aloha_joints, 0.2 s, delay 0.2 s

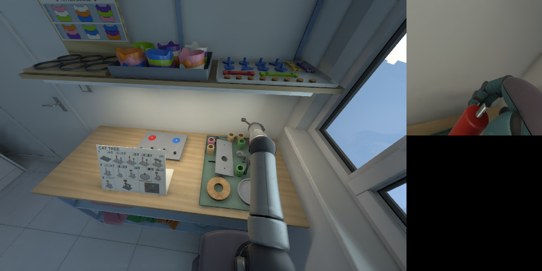R joints 5 79 -9 37 -39 21 74, 870 -152 134, 31 0 -95, 71 -66 23, 48, tips 15 15 124, 24 79 125, 6 78 125, -10 40 66, -21 39 59. Torso joints 770. Base. Camera 26 163 861, 72 8 -69, 11 -99 0
[0.087, 1.376, -0.151, 0.648, -0.680, 0.362, 1.297, 0.50, 0.015, 0.015, 0.124, 0.024, 0.079, 0.125, 0.006, 0.078, 0.125, -0.010, 0.040, 0.066, -0.021, 0.039, 0.059, 0.770, 0.000, 0.000, 0.000]

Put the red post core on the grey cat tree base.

[0.086, 1.379, -0.152, 0.647, -0.680, 0.360, 1.299, 0.26, 0.015, 0.028, 0.124, 0.024, 0.067, 0.125, 0.006, 0.066, 0.125, -0.010, 0.040, 0.066, -0.021, 0.039, 0.059, 0.770, 0.000, 0.000, 0.000]
